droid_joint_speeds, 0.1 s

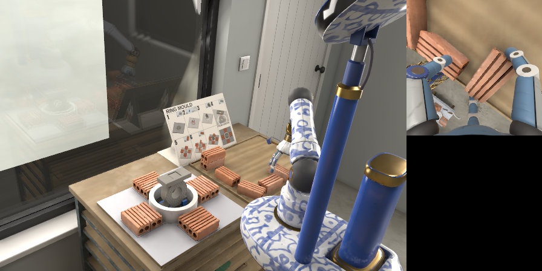R joints 47 58 -14 78 26 64 20, 381 -372 59, 0 34 -94, -1 -94 -34, 117, tips 0 -54 147, 64 32 149, -66 34 149. Torso joints 588. Base. Camera -384 961 984, 62 -64 -46, -69 -72 7

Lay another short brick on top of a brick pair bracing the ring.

[-0.02, -0.15, -0.03, 0.01, -0.04, 0.14, 0.04, 0.29, 0.000, 0.000, 0.000, 0.000, 0.000, 0.000, 0.000, 0.000, 0.000, 0.000, 0.000, 0.000, 0.00]
